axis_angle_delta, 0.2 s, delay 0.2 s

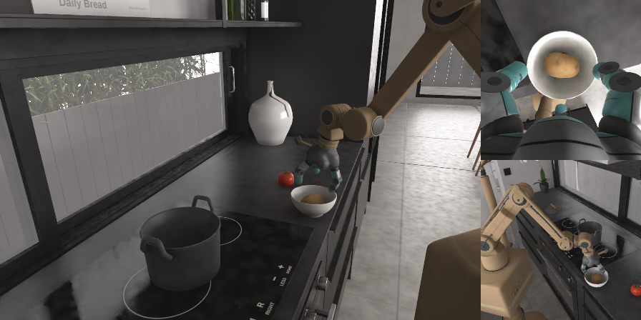R 623 136 129, 24 10 -97, -2 -99 -11, 98, tips 0 -62 120, 52 30 120, -50 29 120. Camera -261 713 577, 88 -32 -35, -35 -94 -3

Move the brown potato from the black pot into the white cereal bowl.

position: -4.0 -0.9 7.0; rotation: 0.00 -1.00 -0.05 7.1; gripper: 13.3; thumb: 0.0 -1.6 0.1; index: 1.7 1.0 0.0; middle: -1.7 1.0 0.0
